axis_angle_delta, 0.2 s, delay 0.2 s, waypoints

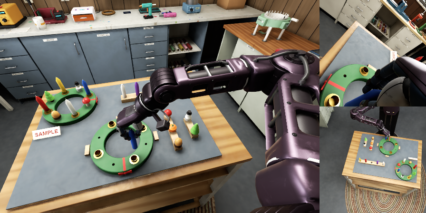R 394 -34 1010, 0 0 -100, 29 96 0, 10, tips 13 26 104, 21 47 105, 5 50 106, -9 36 47, -18 35 43. Base. Head -20 46. Camera 127 -29 1399, 65 -23 -72, -33 -94 0

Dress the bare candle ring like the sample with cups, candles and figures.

position: -2.5 1.3 -1.4; rotation: 0.01 0.01 1.00 3.5; gripper: 0.0; thumb: 0.1 1.6 -0.5; index: -0.2 -0.6 -0.2; middle: 0.0 -0.8 -0.3; ring: 0.0 0.0 0.0; little: 0.1 -0.1 0.1
base: 0.0 0.0 0.0
